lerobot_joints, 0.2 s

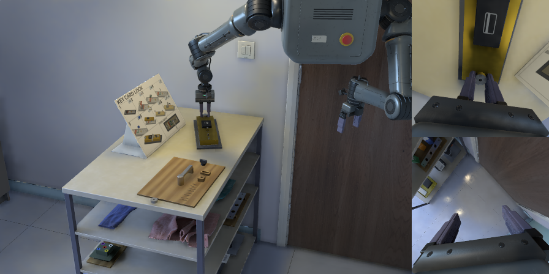R joints -34 6 -20 124 33 -82 127, 235 -176 107, 9 7 -99, 63 -78 1, 94. L joints 38 47 -55 52 -64 -20 84, 465 486 55, 0 0 -100, -10 100 0, 25. Torso joints 607. Base. Camera -1853 307 1040, 90 7 -43, 7 -100 -1
{"right_j1.pos": -34.0, "right_j2.pos": 6.1, "right_j3.pos": -20.0, "right_j4.pos": 123.5, "right_j5.pos": 33.2, "right_j6.pos": -81.8, "right_j7.pos": 127.2, "right_grip.pos": 100, "left_j1.pos": 38.4, "left_j2.pos": 47.4, "left_j3.pos": -54.8, "left_j4.pos": 51.7, "left_j5.pos": -63.6, "left_j6.pos": -20.0, "left_j7.pos": 84.3, "left_grip.pos": 26, "t1.pos": 607.0, "forward.pos": 0.0, "left.pos": 0.0, "turn_left.pos": 0.0}

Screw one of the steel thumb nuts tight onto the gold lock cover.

{"right_j1.pos": -34.0, "right_j2.pos": 6.1, "right_j3.pos": -20.0, "right_j4.pos": 123.5, "right_j5.pos": 33.2, "right_j6.pos": -81.8, "right_j7.pos": 127.2, "right_grip.pos": 100, "left_j1.pos": 41.1, "left_j2.pos": 48.3, "left_j3.pos": -61.4, "left_j4.pos": 52.3, "left_j5.pos": -62.3, "left_j6.pos": -16.5, "left_j7.pos": 60.2, "left_grip.pos": 24, "t1.pos": 606.9, "forward.pos": 0.0, "left.pos": -0.1, "turn_left.pos": 0.0}
